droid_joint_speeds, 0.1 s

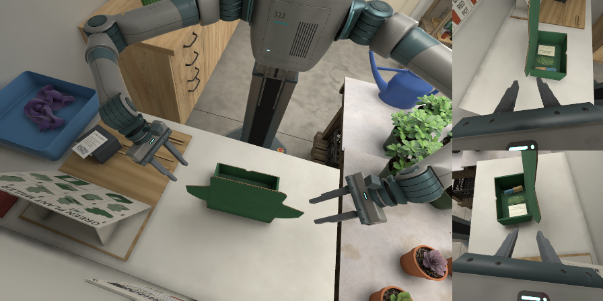R joints 77 58 -79 97 105 -70 -36, 624 -268 209, 6 50 -86, 95 -29 -11, 50. L joints 88 51 -98 99 109 -50 -34, 650 181 207, 14 -58 -80, -95 -30 5, 50. Torso joints 809. Base. Camera 923 -77 875, -52 -7 -85, -22 97 5

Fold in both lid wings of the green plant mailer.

[-0.08, -0.25, 0.17, -0.54, 0.30, -0.22, -1.04, 0.62, -0.11, -0.17, 0.20, -0.37, 0.32, -0.37, -0.82, 0.61, 0.000, 0.000, 0.000, 0.00]
